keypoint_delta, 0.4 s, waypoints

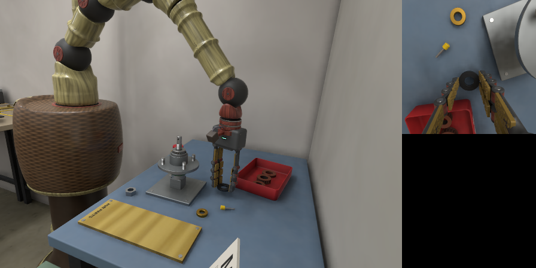R 93 338 635, 0 100 0, -78 0 63, 42. Base. Camera 378, 2 28 96, 100 -6 0

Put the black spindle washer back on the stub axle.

R459353504500499517500499483 B500500500
